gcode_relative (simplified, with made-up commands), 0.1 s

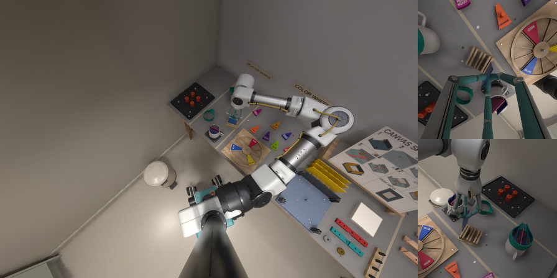R 485 -340 976, -1 2 -100, -75 66 2, 0, tips 0 -6 199, 5 4 199, -3 4 199. Base. Camera 109 -30 1782, 34 -12 -93, -35 -94 0

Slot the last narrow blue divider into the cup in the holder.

G91 G1 X-0.9 Y22.1 Z10.1 A-0.4 B0.1 C-0.9 S37.2
M100 (middle) -0.3 -0.9 0.8
